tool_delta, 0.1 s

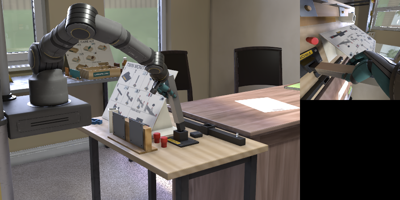R 75 327 1544, 65 69 31, -50 8 86, 23, tips 12 21 104, 19 56 105, 6 57 105. Base. Camera 514, 0 22 98, 100 2 0

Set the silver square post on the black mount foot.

R504503500500500500484t505539480i498479492m498480490
